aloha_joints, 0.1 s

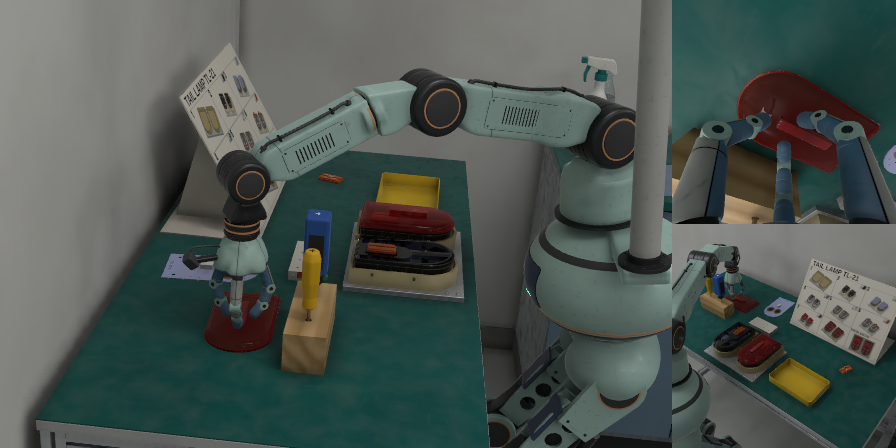R joints -28 65 42 -4 66 117, 589 333 39, 0 0 -100, 5 -100 0, 36, tips 0 -25 147, 23 13 147, -23 13 147. Torso joints 275. Base. Camera 321 1789 871, 7 -91 -40, -99 -10 6
[-0.497, 1.143, 0.727, -0.069, 1.153, 2.044, 0.25, 0.000, -0.025, 0.147, 0.023, 0.013, 0.147, -0.023, 0.013, 0.147, 0.275, 0.000, 0.000, 0.000]

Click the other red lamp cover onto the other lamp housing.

[-0.496, 1.159, 0.724, -0.069, 1.139, 2.044, 0.25, 0.000, -0.025, 0.147, 0.023, 0.013, 0.147, -0.022, 0.013, 0.146, 0.275, 0.000, 0.000, 0.000]
